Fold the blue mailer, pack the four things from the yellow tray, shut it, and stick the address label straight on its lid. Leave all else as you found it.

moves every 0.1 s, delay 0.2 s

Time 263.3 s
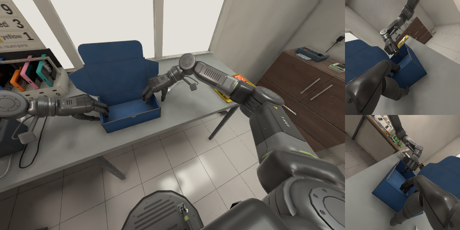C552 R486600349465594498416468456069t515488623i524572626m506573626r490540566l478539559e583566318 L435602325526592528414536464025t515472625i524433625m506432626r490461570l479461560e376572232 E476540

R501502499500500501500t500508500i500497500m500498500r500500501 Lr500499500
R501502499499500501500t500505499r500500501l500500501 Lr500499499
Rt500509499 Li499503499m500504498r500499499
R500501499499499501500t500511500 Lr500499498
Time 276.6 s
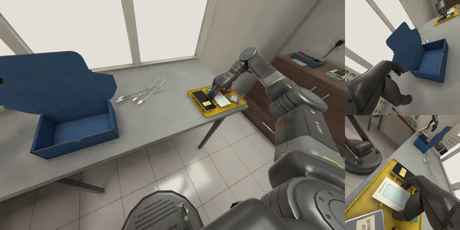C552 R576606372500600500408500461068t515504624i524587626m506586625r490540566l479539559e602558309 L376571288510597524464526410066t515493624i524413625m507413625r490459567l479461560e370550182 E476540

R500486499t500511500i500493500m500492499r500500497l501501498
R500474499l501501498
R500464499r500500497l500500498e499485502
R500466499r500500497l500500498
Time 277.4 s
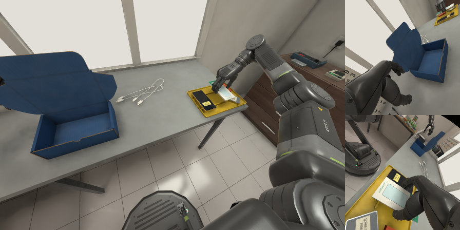C552 R576594372500600500408500461065t515505625i524585626m506585625r490540559l479540553e602553310 L376571288510597524464526410066t515493624i524413625m507413625r490459567l479461560e370550182 E476540

R484488491500507500500r500501499l500501499
R467479482500514500500
R451477476500519500500
R445483476500521500500r500501499
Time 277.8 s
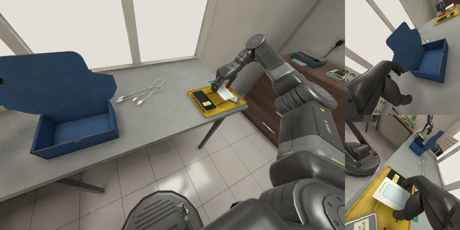C552 R573592370500600500406500465065t515505625i524585626m506585625r490541557l478541552e603553309 L376571288510597524464526410066t515493624i524413625m507413625r490459567l479461560e370550182 E476540

R439489478500521501500e513496488
R437493479500521501500e506497495
R436494479500520501500e501497499
R437494479500521501500
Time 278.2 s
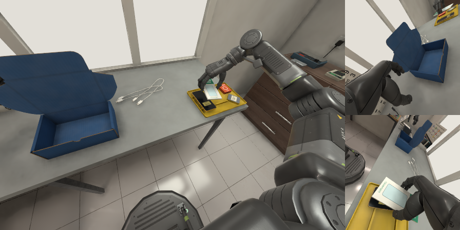C552 R552586363501600500400501491065t515505625i524585626m506585625r490542556l478542551e610552303 L376571288510597524464526410066t515493624i524413625m507413625r490459567l479461560e370550182 E476540

R437494479501521501500
R438495479500520501500
R438495477500519500500
R439496475500519500500e477494519
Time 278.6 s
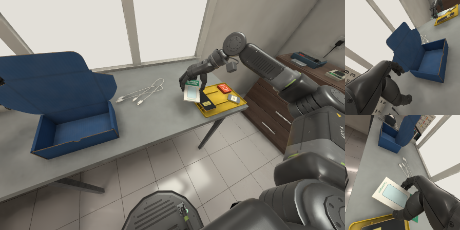C552 R528585356501600500401501517065t515505625i524585626m506585625r490542556l478542551e609552304 L376571288510597524464526410066t515493624i524413625m507413625r490459567l479461560e370550182 E476540

R441497472500518500500e471492521
R441497470500517501500e467492522
R442497469500516501500e459493524
R443498469500516501500e453492524
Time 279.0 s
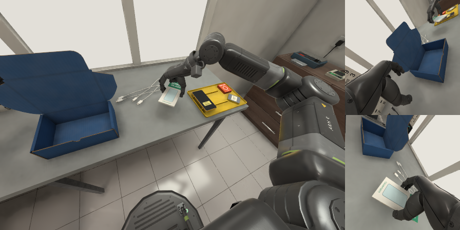C552 R506584347501600500408501539065t515505625i524585626m506585625r490542556l478542551e601550311 L376571288510597524464526410066t515493624i524413625m507413625r490459567l479461560e370550182 E476540

R442498469500517501500
R442497469500517501500
R443497469500516500500
R443498469500516500500e429489513
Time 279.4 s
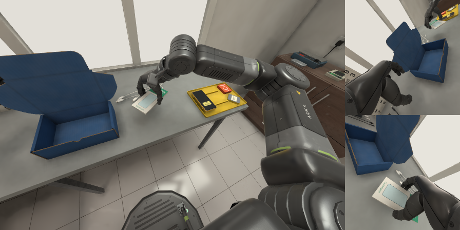C552 R484583336500600500418500558065t515505625i524585626m506585625r490542556l478542551e585547320 L376571288510597524464526410066t515493624i524413625m507413625r490459567l479461560e370550182 E476540

R443498470500516500500e426487507
R442497470500517501500e424488501
R443498470500517501500e423490494
R442498471500516501500e422492487
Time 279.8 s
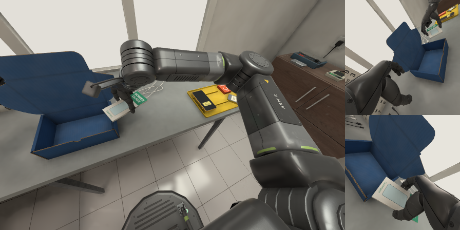C552 R462583326501600500432501573065t515505625i524585626m506585625r490542556l478542551e559543326 L377571288510597524464526410066t515493624i524413625m507413625r490459567l479461560e370550182 E476540

R442498473500516500500e424493480
R442501475500516500500e426496474
R446510478501515500500e433502471
R454523482501512501500e445510473
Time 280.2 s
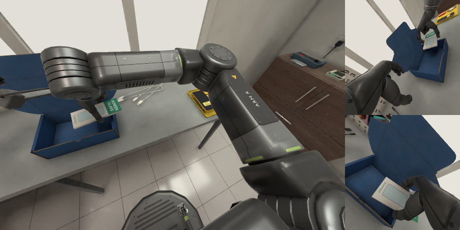C552 R439583316501600499449501586065t515505625i524585626m506585625r490542556l478542551e531540323 L377571288510597524464526410066t515493624i524413625m507413625r490459567l479461560e370550182 E476540

R471535489500508501500
R487541496
R498542500
R501538501
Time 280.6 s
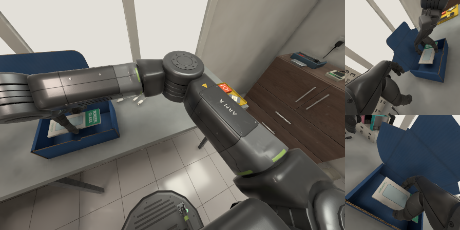C552 R424592311501600499462501592065t515505625i524585626m506585625r490542556l478542551e510542314 L377571288510597524464526410066t515493624i524413625m507413625r490459567l479461560e371550182 E476540

R501529500e498525498
R501520499e499522498
R501510499e499515498
hold
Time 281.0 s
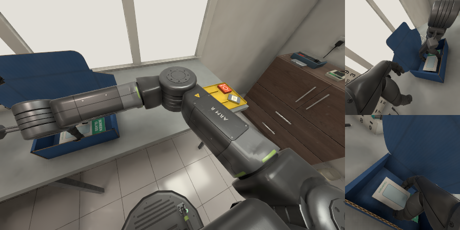C552 R423606311500600499462501592065t515505625i524585626m506585625r490542556l478542551e509551314 L377571288510597524464526410066t515493624i524413625m507413625r490459567l479461560e370550182 E476540

hold
Rt499512500i500495500m500494500r499501499
hold
hold
